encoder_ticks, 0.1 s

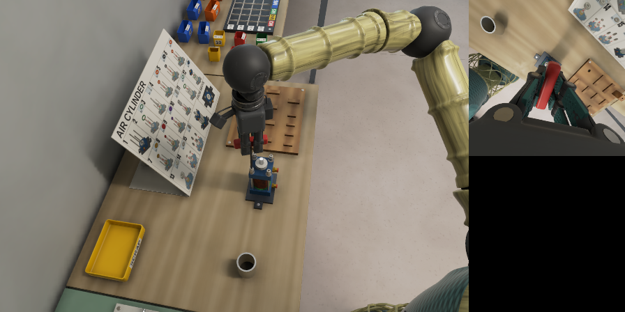R joints 124 42 84 102 -61 -102 -158, 659 -147 247, 0 0 -100, 64 -77 0, 16. Torso joints 454. Base. Camera 403 276 921, 33 -46 -83, -86 -51 -7
3461,2526,3005,3214,1351,893,255,16,454,0,0,2048

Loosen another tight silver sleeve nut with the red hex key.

3459,2527,3007,3214,1350,896,246,0,453,0,0,2048
